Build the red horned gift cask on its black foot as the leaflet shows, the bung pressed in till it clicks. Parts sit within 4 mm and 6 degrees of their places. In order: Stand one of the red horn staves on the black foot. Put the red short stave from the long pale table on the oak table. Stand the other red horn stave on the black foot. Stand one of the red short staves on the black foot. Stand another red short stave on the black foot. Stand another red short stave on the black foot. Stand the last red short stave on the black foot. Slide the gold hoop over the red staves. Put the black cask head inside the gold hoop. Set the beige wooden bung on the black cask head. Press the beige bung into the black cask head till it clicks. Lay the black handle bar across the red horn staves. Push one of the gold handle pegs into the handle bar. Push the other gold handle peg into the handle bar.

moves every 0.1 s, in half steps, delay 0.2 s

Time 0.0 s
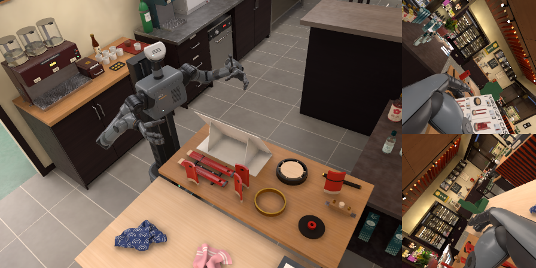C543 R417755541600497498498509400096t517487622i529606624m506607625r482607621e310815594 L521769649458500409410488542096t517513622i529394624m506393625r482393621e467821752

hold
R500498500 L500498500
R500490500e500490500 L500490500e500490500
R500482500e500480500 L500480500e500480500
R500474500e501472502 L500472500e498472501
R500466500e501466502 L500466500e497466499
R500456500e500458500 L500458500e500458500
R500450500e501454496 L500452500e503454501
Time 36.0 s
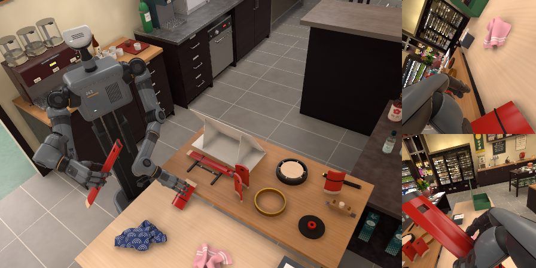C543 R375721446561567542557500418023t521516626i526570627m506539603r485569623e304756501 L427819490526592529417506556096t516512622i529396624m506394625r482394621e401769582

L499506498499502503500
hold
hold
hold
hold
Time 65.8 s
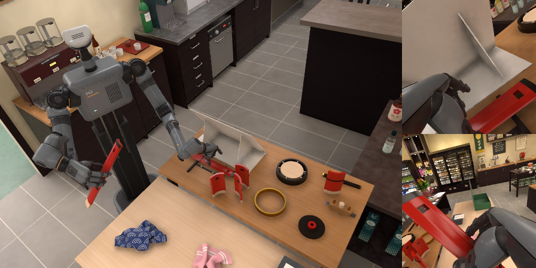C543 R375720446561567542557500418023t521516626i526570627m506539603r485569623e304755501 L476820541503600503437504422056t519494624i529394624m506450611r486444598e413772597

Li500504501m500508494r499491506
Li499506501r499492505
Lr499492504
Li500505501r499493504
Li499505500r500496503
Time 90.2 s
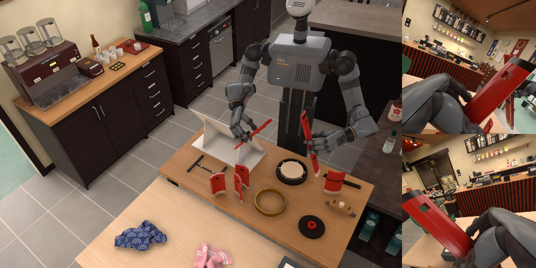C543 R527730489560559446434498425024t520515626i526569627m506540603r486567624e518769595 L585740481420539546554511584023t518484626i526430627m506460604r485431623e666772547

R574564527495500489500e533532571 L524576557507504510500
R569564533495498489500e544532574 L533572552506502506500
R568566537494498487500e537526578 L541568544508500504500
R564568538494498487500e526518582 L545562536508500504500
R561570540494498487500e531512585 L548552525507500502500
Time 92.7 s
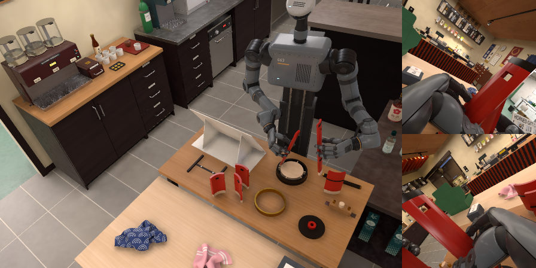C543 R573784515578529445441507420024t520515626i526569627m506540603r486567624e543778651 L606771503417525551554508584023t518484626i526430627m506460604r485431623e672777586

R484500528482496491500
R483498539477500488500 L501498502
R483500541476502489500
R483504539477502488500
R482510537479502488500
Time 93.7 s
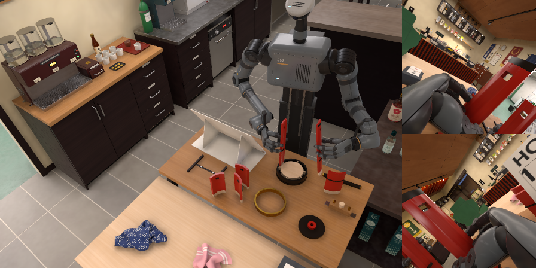C543 R567786527582503443443491418024t520515626i526570627m506540603r486568624e529772661 L606770503417525551554508584023t518484626i526430627m506460604r485431623e672777586

hold
hold
hold
R501504502
R500510500502502499500
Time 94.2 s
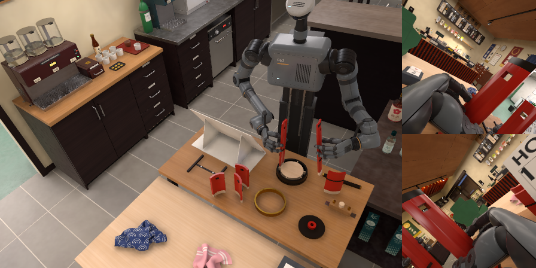C543 R567786527582503443443491418024t520515626i526570627m506540603r486568624e530772661 L606770503417525551554508584023t518484626i526430627m506460604r485431623e672777586

R500512500502504499500
R498512501
hold
hold
hold
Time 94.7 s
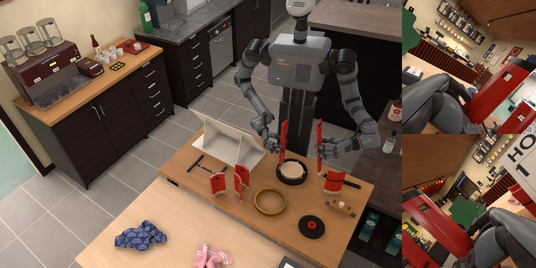C543 R567788527581503441442491419024t520515626i526570627m506540603r486568624e531772661 L606770503417525551554508584023t518484626i526430627m506460604r485431623e672777586

Rt499492499i501508501m500495496r499508500
Rt498483497i501513501m500493494r499512501
Rt497478496i501514500m500493493r499514502
Rt498488497i501508499m500498497r499511500
Rt500499499i501506499m500502502r499506498
Rt501505500i501506498r499506498
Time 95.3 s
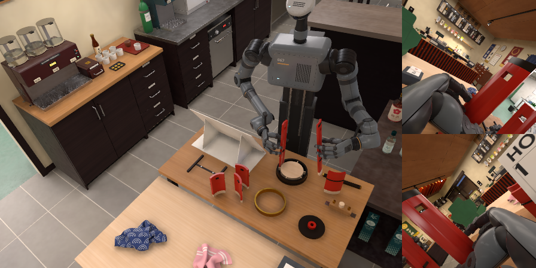C543 R567789527581504441442492419040t519501624i527581628m506534598r485579625e531772661 L606771503417525551554508584023t518484626i526430627m506460604r485431623e672777586

Rt501506501m500502503r500505498
Rt501505501m500501501r500502498
Rt500504501i500499499
Rr500500499
Rt500502500
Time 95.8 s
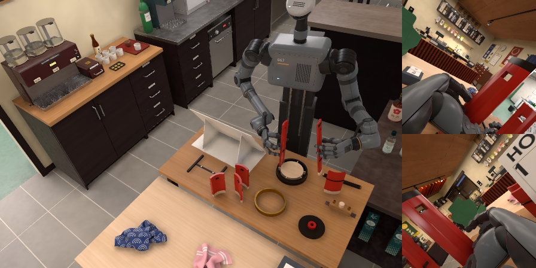C543 R567789527581504441442492419044t519502623i527589625m506536600r484588622e531772661 L606770503417525551554508584023t518484626i526430627m506460604r485431623e672777586

hold
L497500503
L486506515496504499500
L472512530490508501500
L462514539488510502500
L456516545487510500500e514492519
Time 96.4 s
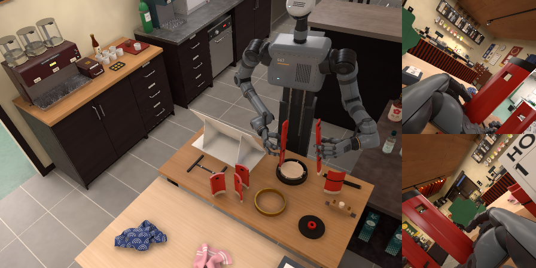C543 R567789527581504441442492419040t519506624i527587625m506536600r484588621e531772661 L604771504418526551555509583023t518484626i526430627m506460604r485431623e672777587

L456516545485512500500e519490515
L459516544487512500500
L464514539489510499500
L470512530490508501500
R500500500 L483506518
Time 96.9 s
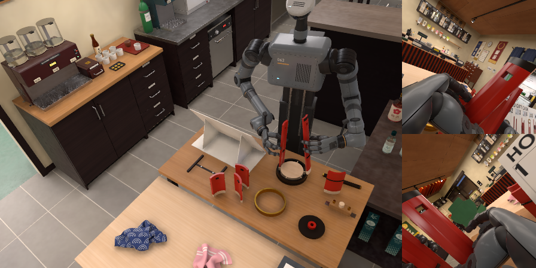C543 R567789527581504441442492419039t519506624i527587625m506536600r484588621e531772661 L593776516423532556563519575023t518484626i526430627m506460604r485431623e673776591

L495502506
hold
hold
L498506501499498498500
L496514501499498496500
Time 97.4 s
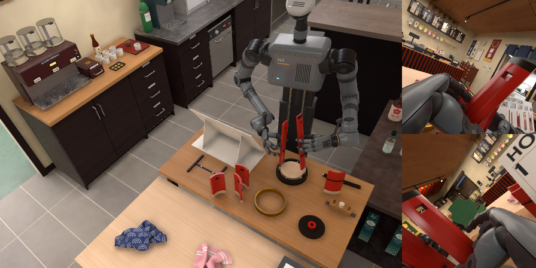C543 R567789527581504441442492419039t519506624i527587625m506536600r484588621e531772661 L589778521425534557566523572023t518484626i526430627m506460604r485431623e672776593

L496516501
L500516500
L501516497
L500518500500498500500
L495512506500488500500e507492523
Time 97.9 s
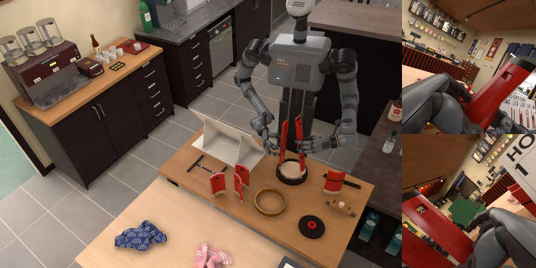C543 R567789527581504441442492419039t519506624i527587625m506536600r484588621e531772661 L589781521425535556565522572023t518484626i526430627m506460604r485431623e672776594

L492504509503480501500e517486534
L502500493510486505500e512494511
L514498472518496509500
L521500460523500512500
L522502457524500511500
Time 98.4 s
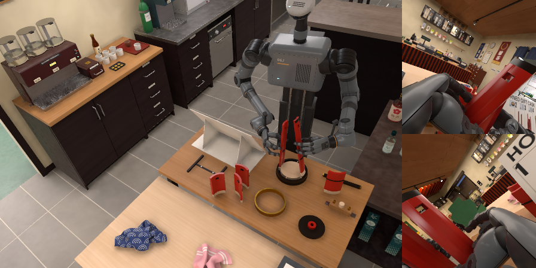C543 R567789527581503441442492419039t519506624i527587625m506536600r484588621e531772661 L588783521420532550557521579023t517485626i526430627m506460604r485431623e674774598

L521504460523502512500
L518506463520502510500
L511510476513504507500
L504510486505508503500
L500506494
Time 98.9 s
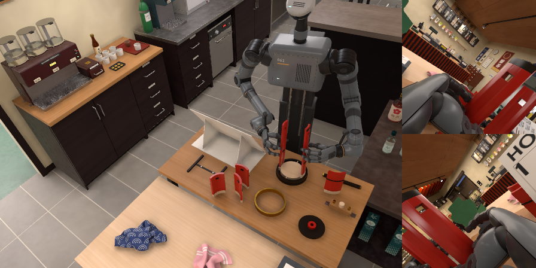C543 R567789527581504441442492419039t519506624i527587625m506536600r484588621e531772661 L593783510418512555557510582023t517484626i526430627m506460604r485431623e673777588

L499502498499502498500
hold
hold
hold
L502506499
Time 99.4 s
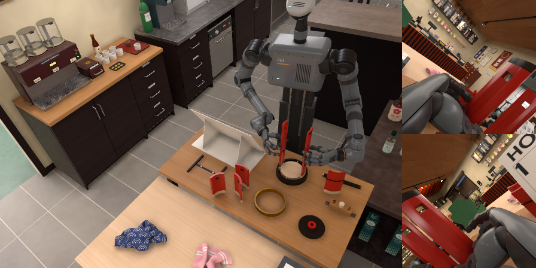C543 R567789527581504441442492419039t519506624i527587625m506536600r484588621e531772661 L594785508420510559560508580023t517484626i526430627m506460604r485431623e672777584

L502512499
L502512499
L502510499503500501500
L500508500
L500504500
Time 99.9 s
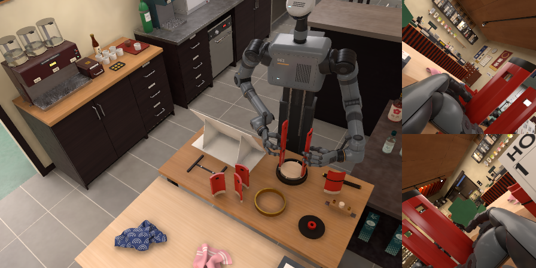C543 R567789527581504441442492419039t519506624i527587625m506536600r484588621e531772661 L594787508420510559560508580023t517484626i526430627m506460604r485431623e672777584

L500504500499500498500
hold
Lt495507498i501492500m500505494r499492500
Lt495517497i501487501m500507492r499488501
Lt496522497i501486501m500507491r499486501
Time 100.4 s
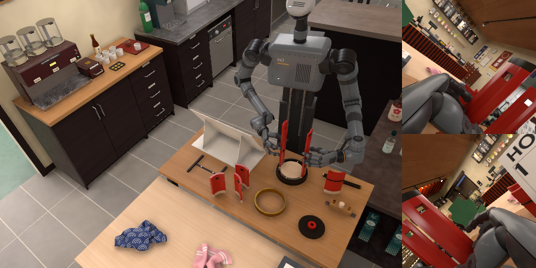C543 R567789527581504441442492419039t519506624i527587625m506536600r484588621e531772661 L594787508420510559560508580023t517484626i526430627m506460604r485431623e672777584

Lt501513498i501489499m500502497r499489500
Lt503502499m500498502r499493498
Lt503496500i501494499m500497505r500495498
Lt502494501i500497499r500498498
Lt501495501
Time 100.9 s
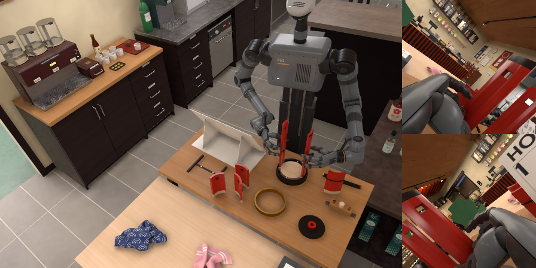C543 R567789527581504441442492419039t519506624i527587625m506536600r484588621e531772661 L594788508420510559560508580046t515502623i527414627m506466597r484414623e672777584

Lt501495501i500499499r500500499
Lt500497500i500501499
Lt500498500i500502499
hold
hold
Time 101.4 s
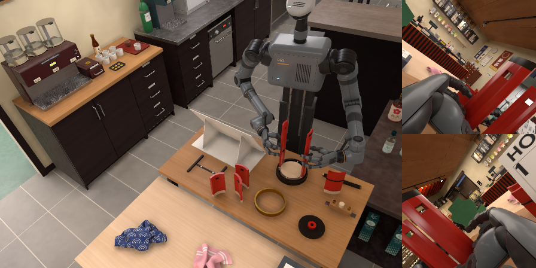C543 R567789527581504441442492419039t519506624i527587625m506536600r484588621e531772661 L594788508420510559560508580041t517495624i527411625m506464600r484412621e672777584

R495486506 L508484498
R491470511 L515466495
R488460514 L519454494
R485456517 L524450490
R481454525 L537454484
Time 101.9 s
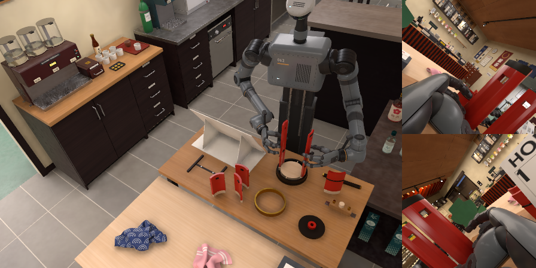C543 R566786528581504441442492419039t519506624i527587625m506536600r484588621e531771663 L596784507420510559560508580039t517494624i527413625m506464600r484412621e673777584

R477456534 L551462476
R469474556 L563478468
R464492572 L573492465
R463498577 L571498467
R466500571 L562500470
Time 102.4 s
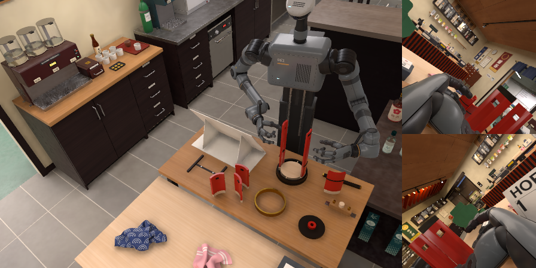C543 R561775536581504441442492419040t519506624i527587625m506536600r484588621e526763673 L606774503420510559559508580039t517494624i527413625m506464600r484412621e679775580

R468500565 L536500482
R473500555e489444533
R483502533e498470520
Re499492504
hold
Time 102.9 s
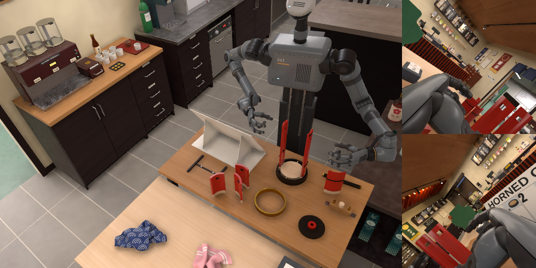C543 R551774556581504441442492419040t519506624i527587625m506536600r484588621e519744686 L621773495420510559559508580039t517494624i527413625m506464600r484412621e682773575

hold
hold
L500500500
hold
R500496500 L500496500
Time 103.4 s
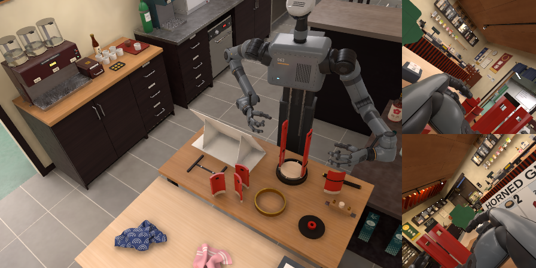C543 R551775558581504441442491419040t519506624i527587625m506536600r484588621e519743687 L621773495420510559560508580039t517494624i527413625m506464600r484412621e682773575

R500482500e498482501 L500484500e499486498
R500466500e498466501 L500468500e499468498
R501458502e500458500 L500458500e499458498
R501460502e502458499 L500458500e499458498
R500470500e500466500 L500468500e497466499
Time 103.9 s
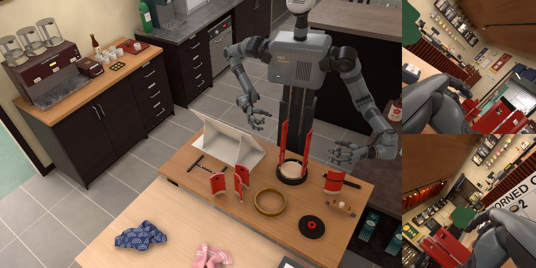C543 R551769558581504442442492419040t519506624i527587625m506536600r484588621e519739687 L621768495420510559560508580039t517494624i527413625m506464600r484412621e682770575

R500486500e499484498 L500486500e498482501
Re500496500
L500500500
hold
hold
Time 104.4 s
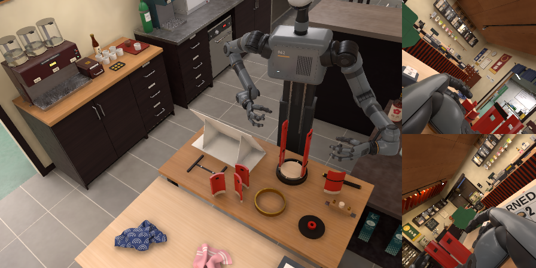C543 R551764558581504441442492419040t519506624i527587625m506536600r484588621e519733687 L621763495420510559560508580039t517494624i527413625m506464600r484412621e681762575

Ri500501500
Rt500496501i500505501m500507508r500495499
Rt499490500i501511501m500524518r502477492
Rt498485499i501516499m500550524r503457471
Rt498486498i501510499m500552517r503461454
Ri501507498m500546505r501478460
Rm500526499r500494478
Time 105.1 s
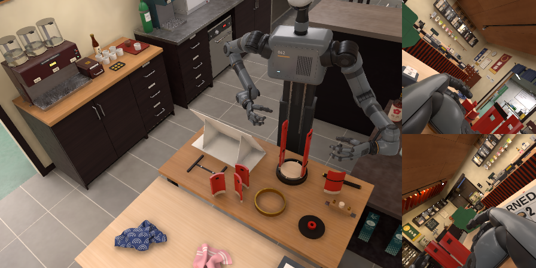C543 R551764558581504441442492419058t518499624i528596626m506551614r485571616e519733687 L621763495420510559559508580039t517494624i527413625m506464600r484412621e681763575

Rr500499493
Rr500500495
Rr500501496
hold
hold
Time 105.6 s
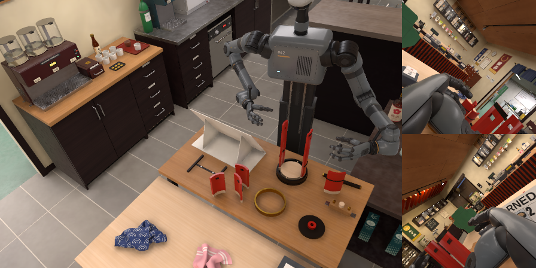C543 R551764558581504441442491419096t517488622i529606623m506607625r487540570e519733687 L621763495420510559560508580039t517494624i527413625m506464600r484412621e681763575

hold
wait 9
R476490482t500511502i500496502m500495500 L483510485499502498500
R451478463t500516502i499490502m500489500 L465522469500502494500
R439470446505500503500t500516501i499489501m500489500 L455532464500504481500
R440466435509500503500t500511500i499490500m500489500 L452536467501508468500
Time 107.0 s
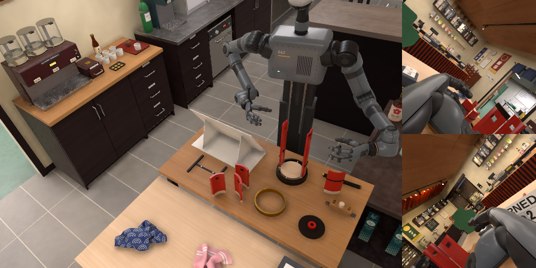C543 R549763557581504441442491419096t517490623i529605624m506606625r487541567e517733686 L619764494420510559560508580039t517494624i527413625m506464600r484412621e681763573

R441464424519500509500t500510500i500495498m500489500 L448546468499510465500
R438466415528500514500t500508500i499494499m500488500 L444556467499512463500
R439474406532502521500t500509500i499491500m500488500 L441568466497514463500
R439488400535504525500t500504500i499489500m500489500 L441576466496514466500
R440506397536510528500t500502500i499490500m500495500 L442580470494516468500
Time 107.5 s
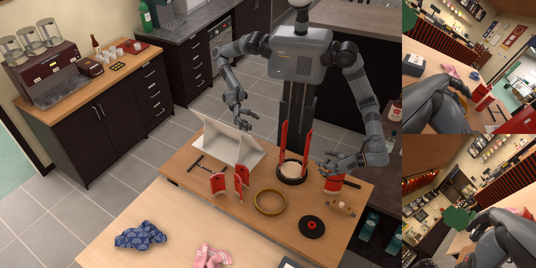C543 R530754535581520444443501418059t517512624i527588625m506585625r487541567e501733673 L604778484433533567568488573039t517494624i527413625m506464600r484412621e679760557

R446522402536514535500t500502500i500496500m500496500 L449578476493518471500
R454536412537518539500i500497500e469516388 L458574486492518475500
R462548420535522539500i500497499m500497499e486526387 L465568494491516478500
R470558430535526539500t500511498i499492499m500494498r500500497 L470562503490516480500
R475562441533526540500t500501500i500499500m500501500r500499500 L475554508490514482500
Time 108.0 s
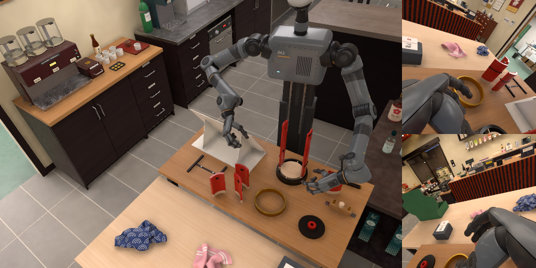C543 R516759511565556449434510425045t517516624i526578625m506577625r487541567e484732644 L592799479455550574574474562039t517494624i527413625m506464600r484412621e667757539

R481562452531526539500m500502501 L487534506493508490500
R486558462530526535500m500503501r500500501
R489554472526522530500
R491546478520518523500i500501500 L501498502500500500500
R496528487511510513500 L501498502
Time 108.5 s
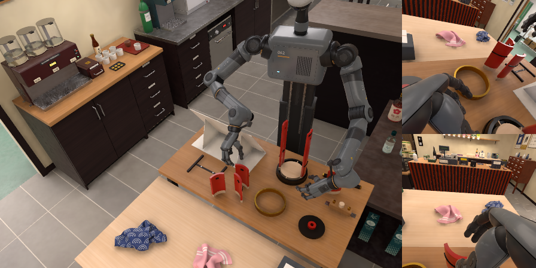C543 R507777495526589462414503448041t517518624i526575625m506576625r487540567e487740616 L587810480469560574576468557039t517494624i527413625m506464600r484412621e661756535

hold
R499502503501500502500
hold
hold
hold
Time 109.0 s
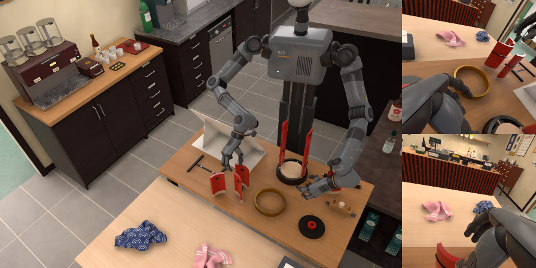C543 R505782493516593467411499454042t517517624i526576625m506576625r487540566e491742607 L587810480469560574576468557039t517494624i527413625m506464600r484412621e661756535

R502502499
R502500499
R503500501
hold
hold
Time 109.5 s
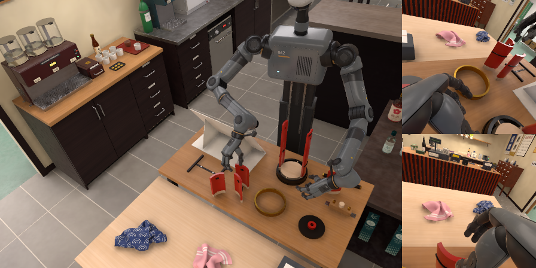C543 R506782493516593467411499454042t517517624i526576625m506576625r487540566e491742607 L587810480469559574576468557039t517494624i527413625m506464600r484412621e661756535

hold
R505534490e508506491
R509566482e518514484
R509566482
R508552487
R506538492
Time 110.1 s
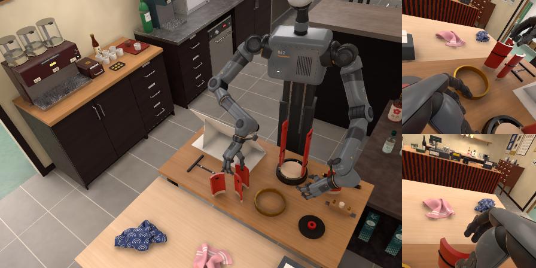C543 R507787491516593467411499454042t517517624i526576625m506576625r487540566e493744605 L587810480469560574576468557039t517494624i527413625m506464600r484412621e661756535

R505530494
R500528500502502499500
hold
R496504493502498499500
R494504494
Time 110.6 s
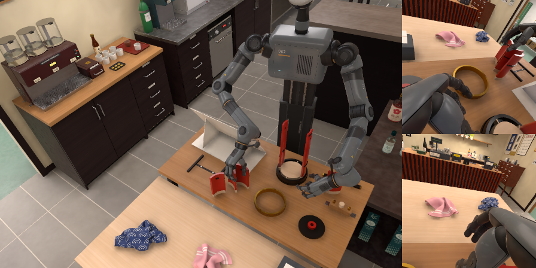C543 R509795487516592464411498454042t517517624i526576625m506576625r487540566e497747602 L588810481469560574576469557039t517494624i527413625m506464600r484412621e661756535

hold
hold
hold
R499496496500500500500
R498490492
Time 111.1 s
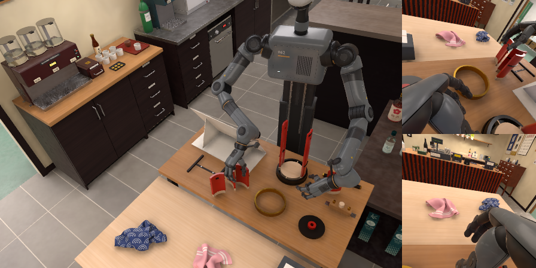C543 R508795486516592464411498454042t517517624i526576625m506576625r487540566e497747602 L587810480469560574576468557039t517494624i527413625m506464600r484412621e661756535

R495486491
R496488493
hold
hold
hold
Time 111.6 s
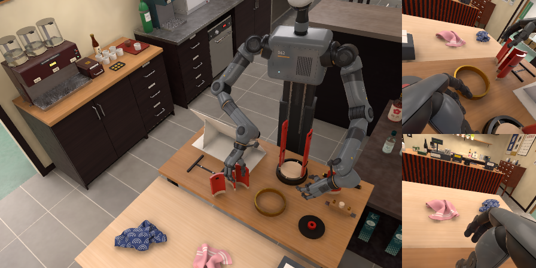C543 R507792484516592464411498454042t517517624i526576625m506576625r487540566e496746601 L587810480469559574576468557039t517494624i527413625m506464600r484412621e661756535

hold
R482478495510488499500
R464456492518476498500
R457448490520468496500
R455452489521462493500
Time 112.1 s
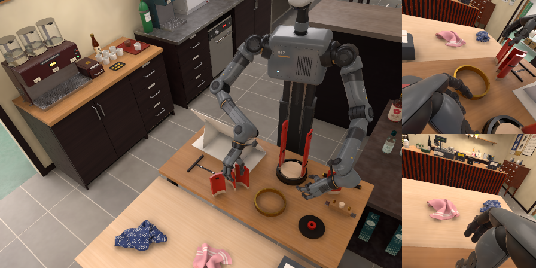C543 R505789484519594470415500448042t517517624i526576625m506576625r487540566e495744601 L587810480469559574576468557039t517494624i527413625m506464600r484412621e661756535

R451458490517456495500
R450464495511452495500
R453476502505448496500
R454486508501446496500
R457496511497446499500
